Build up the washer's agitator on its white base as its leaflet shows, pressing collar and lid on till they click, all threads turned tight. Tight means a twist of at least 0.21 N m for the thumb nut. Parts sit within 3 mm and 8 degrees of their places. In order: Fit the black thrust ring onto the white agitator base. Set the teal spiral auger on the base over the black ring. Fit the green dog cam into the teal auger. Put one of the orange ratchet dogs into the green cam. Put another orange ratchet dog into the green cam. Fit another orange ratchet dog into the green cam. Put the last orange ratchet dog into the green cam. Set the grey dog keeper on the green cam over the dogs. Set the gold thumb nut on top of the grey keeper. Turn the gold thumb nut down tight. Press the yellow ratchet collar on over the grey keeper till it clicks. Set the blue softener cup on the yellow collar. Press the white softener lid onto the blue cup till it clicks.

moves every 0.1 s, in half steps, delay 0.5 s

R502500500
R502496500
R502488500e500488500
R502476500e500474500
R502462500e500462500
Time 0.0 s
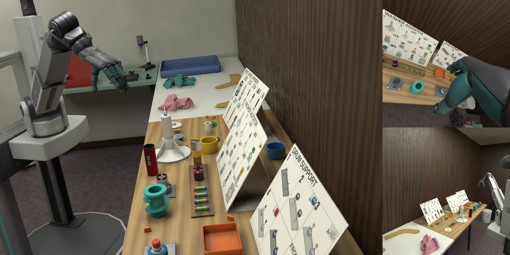C522 R434581555500600500594500467093t515490622i521603619m504605623r487605619l472601598e395544578

R502452500e500452500
R502444500e500446498
R502446500e500446500
R502454500e500454500
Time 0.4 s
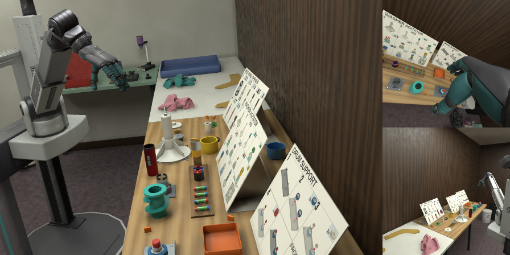C522 R434579555500600500594500467093t515490622i521603619m504605623r487605619l472601598e395543578

R502458500e500458500
R502456498e500454500
R502452498e500452498
R502454500e500454500
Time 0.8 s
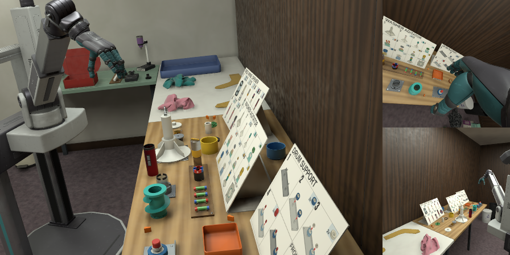C522 R434569555500600500594500467093t515490622i521603619m504605623r487605619l472601598e395533578

R502458500e500458500
R502460500e500460500
R502458500e500458500
R502456500e500456500
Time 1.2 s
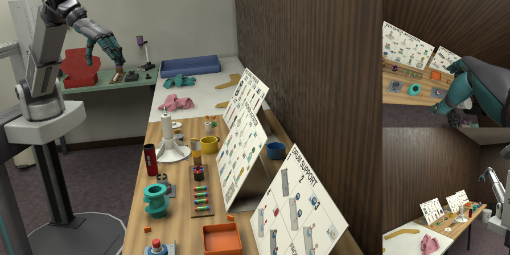C522 R434559555500600500594500467093t515490622i521603619m504605623r487605619l472601598e395523578

R502460500e500458500
R502470500e500468500
R502484500
hold
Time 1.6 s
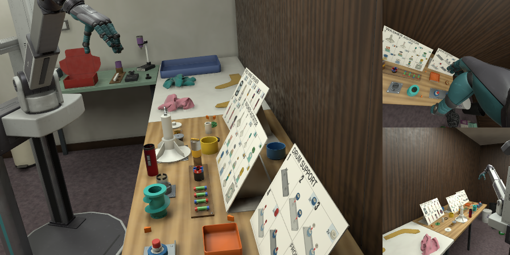C522 R434550555500600500594500467093t515490622i521603619m504605623r487605619l472601598e395514578

hold
hold
hold
hold
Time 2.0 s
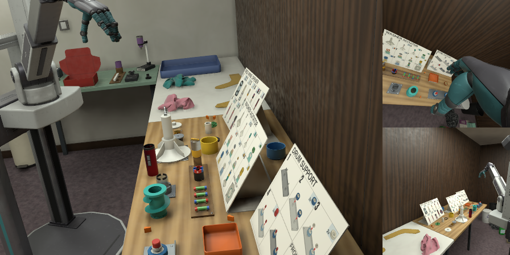C522 R434542555500600500594500467093t515490622i521603619m504605623r487605619l472601598e395505578

Ri499500500m500496501r500499500
Ri497500500m500479500r500485503l500495503
Ri496500500m501449487r500456498l502473507
Ri496500500m502442471r503435474l506447497
Ri497500500m502458470r504445459l509442476
Rr504472466l507461469
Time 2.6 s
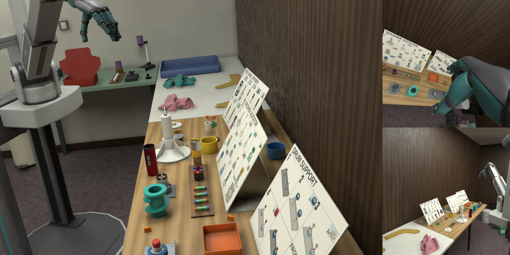C522 R434542555500600500594500467093t515490622i521603619m504605623r487605619l472601598e395505578

Rm501494491r501494483l505483474
Rm500497493r500498496l502495488
R502500502t500501500i500499500m500498494r500498494l502498494
R510514514500502500500t500505500i500496501l501499498
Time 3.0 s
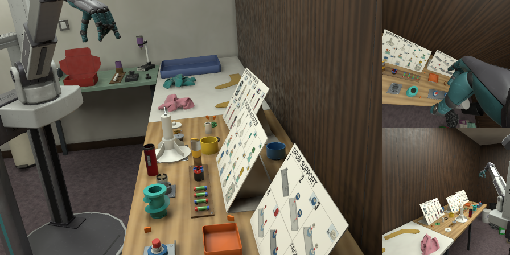C522 R434542555500600500594500467071t515490622i517603619m505548605r489548609l475561603e395505578

R520530532502506500500t500508500i500493502
R533550554504510500500t500502500i500498501
R541564569504512500500t500511501i500491502m500499498r500500498l501500499
R545574581504514500500t500501500i500504499m500499500r500500499l500501500
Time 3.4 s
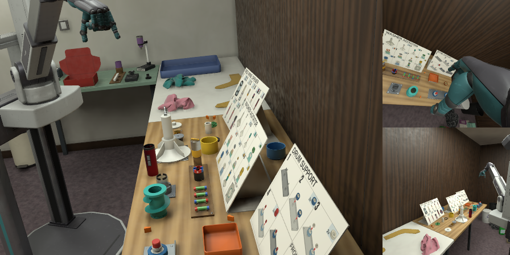C522 R434542555500600500594500467065t515490622i516603619m506537589r491532582l481533572e395505578

R547580585506514500500t500503500i500501500m500500501
R549580585506514498500t500500499i499500500l500500501
R549578585506516498500i500497501
R549580585504516498500i500496501
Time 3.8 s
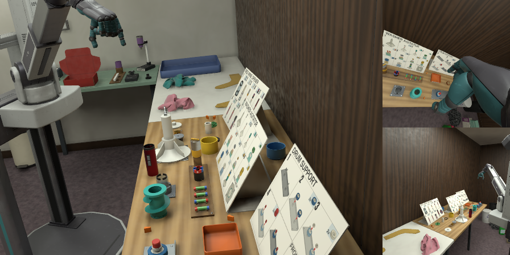C522 R439550564500600502592501462057t515496622i516598620m506537587r491531578l482532570e398510585

R547580585504514500500t500515500i500486502m500499498r500500498l501500499
R547580585506514498500t500501500i500499500m500500499r500500499l501500501
R549580585506514498500i500502500r500500501
R549580585506514498500t500493500m500500501r500500501
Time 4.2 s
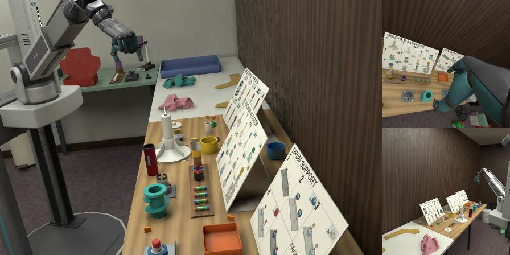C522 R448567582501600506588502452052t515500622i515597621m506536587r491531578l482532570e405526602

R549580585506516498500m500500501
R547578585504516498500r500500499
R547578585504514498500
R547580585506514498500
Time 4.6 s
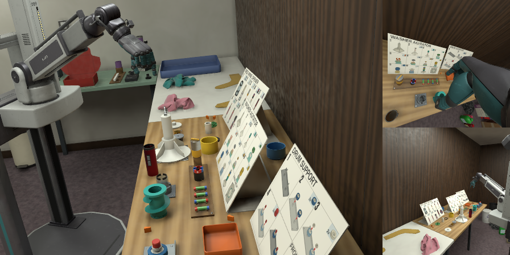C522 R458584600503600509582503443042t515507622i515590622m506536586r491531578l482532570e413541620

R547580583506514496500
R547580585504514496500
R547580585504516498500
R545580583506516498500
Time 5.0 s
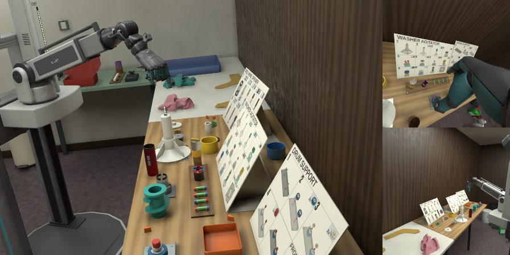C522 R468601619505599511575504434049t515501622i515594621m506536587r491531579l482532571e421555637

R547580585506514496500
R547580585506514496500
R547578585504516496500
R545578583504516498500
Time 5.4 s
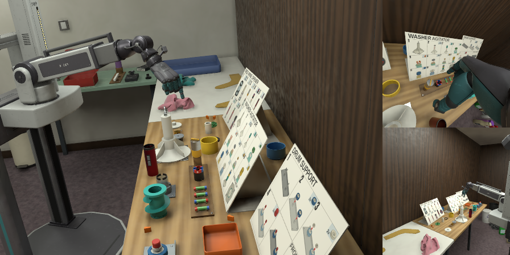C522 R478618638508599514567505426049t515501622i515594621m506536587r491531579l482532571e428570654

R545580583504514498500
R547580585506514496500
R547580585506514496500
R545580585504516496500
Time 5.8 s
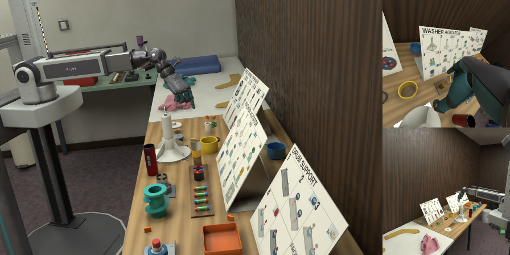C522 R488635656512598516558506419049t515501622i515594621m506536587r491531579l482532571e437584670

R545580585504516496500
R545582581504514496500
R543584575504514496500
R531590560504510498500
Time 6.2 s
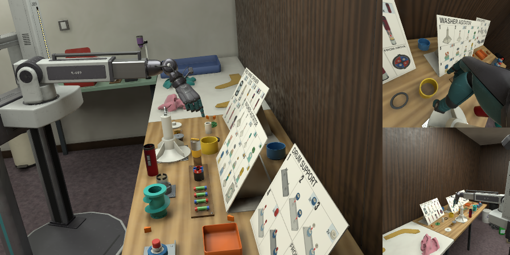C522 R498652675516597517549507413049t515501622i515594621m506536587r491531579l482532571e447598686

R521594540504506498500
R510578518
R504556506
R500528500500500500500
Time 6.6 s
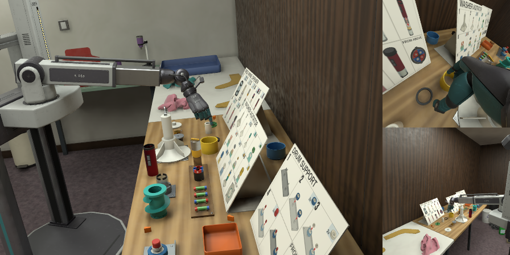C522 R508670693521596517539508408049t515501622i515594621m506536587r491531579l482532571e458613703

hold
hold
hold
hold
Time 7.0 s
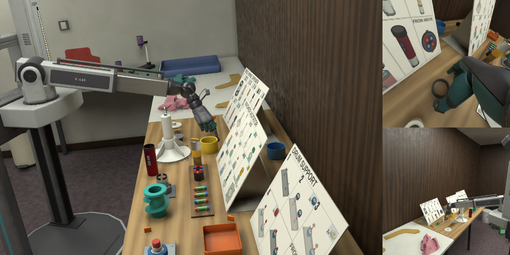C522 R512687700523596518535509407049t515501622i515594621m506536587r491531579l482532571e464630712

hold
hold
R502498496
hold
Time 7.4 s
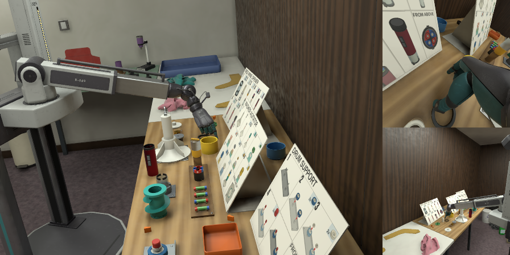C522 R512690701523596517535509407049t515501622i515594621m506536587r491531579l482532571e464633712

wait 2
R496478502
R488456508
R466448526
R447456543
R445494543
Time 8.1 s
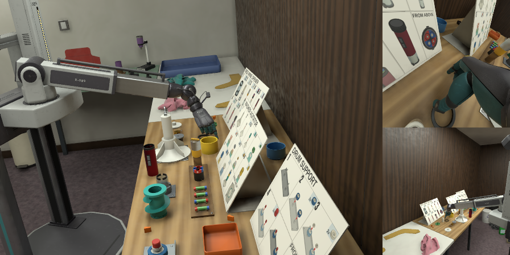C522 R512689700523596518535509407049t515501622i515594621m506536587r491531579l482532571e464633712

R458536533
R480552516
R494542504
R500524498
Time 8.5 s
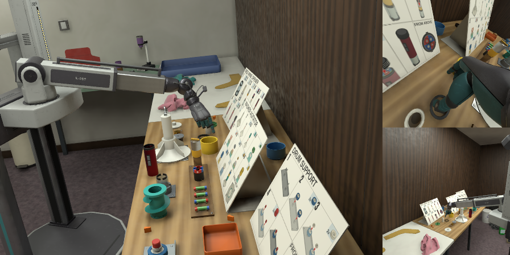C522 R507681704523596517535509407049t515501622i515594621m506536587r491531579l482532571e461626714

R500508498
hold
hold
hold
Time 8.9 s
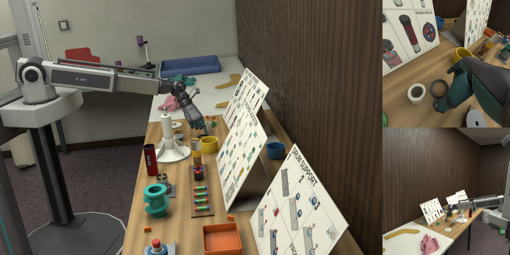C522 R500687710523596517535508407049t515501622i515594621m506536587r491531579l482532571e452629720

R502504498
R502508498
R500512498
R500512498
R500512500
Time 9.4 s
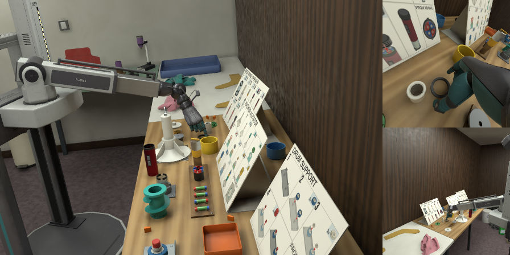C522 R499689710523596517535509407049t515501622i515594621m506536587r491531579l482532571e452632720

R502512500
R502510498
R500508498
R500506498
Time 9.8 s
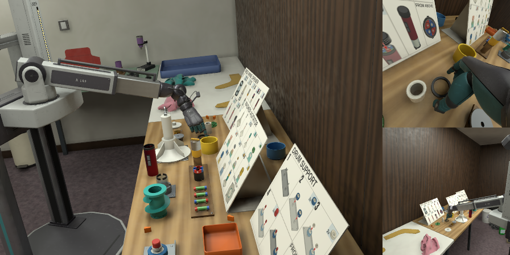C522 R500691710523596517535509407049t515501622i515594621m506536587r491531579l482532571e452633720

R500506498
R502506498
R502506498
R500508498
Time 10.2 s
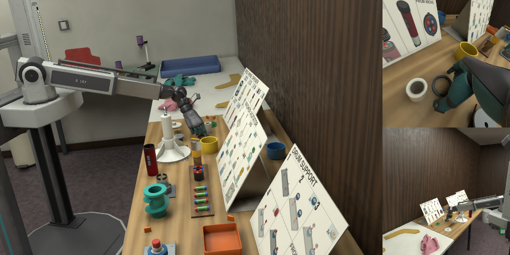C522 R500694710523596517535509407049t515501622i515594621m506536587r491531579l482532571e453636721

R500500498
hold
hold
hold
